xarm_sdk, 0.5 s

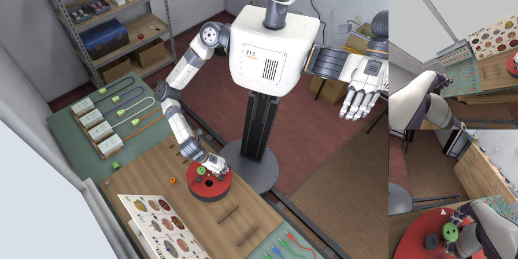R 413 -57 100, 0 0 -100, -30 96 0, 34, tips 15 20 124, 24 69 125, 7 69 126, -10 43 56, -22 42 51. L 250 300 569, 0 0 -100, -100 0 0, 96, tips 15 12 123, 21 -106 124, 4 -106 125, -13 -107 122, -28 -104 102. Base. Camera 908 164 1177, -49 -32 -81, -46 89 -7
right.set_servo_cartesian([412.6, -57.0, 100.3, 179.9, 0.1, -162.8])
right.set_gripper_position(303)
right.move_thumb(15.4, 20.1, 124.2)
right.move_index(23.8, 69.4, 125.4)
right.move_middle(6.6, 69.2, 125.6)
right.move_ring(-10.0, 42.8, 56.0)
right.move_little(-21.9, 42.1, 50.9)
left.set_servo_cartesian([249.8, 299.9, 568.5, 180.0, 0.0, -90.0])
left.set_gripper_position(850)
left.move_thumb(15.1, 12.0, 123.1)
left.move_index(21.1, -105.7, 124.2)
left.move_middle(4.0, -106.2, 125.3)
left.move_ring(-12.5, -106.9, 121.5)
left.move_little(-28.1, -104.4, 102.2)
base.move(0.0, 0.0, 0.0)

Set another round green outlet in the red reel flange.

right.set_servo_cartesian([412.5, -57.0, 117.9, 179.9, 0.1, -162.8])
right.set_gripper_position(438)
right.move_thumb(15.2, 14.5, 124.3)
right.move_index(23.9, 78.3, 125.6)
right.move_middle(6.7, 79.1, 125.8)
right.move_ring(-10.0, 39.8, 59.0)
right.move_little(-21.0, 40.1, 55.9)
left.set_servo_cartesian([249.7, 300.2, 568.3, 180.0, 0.0, -90.0])
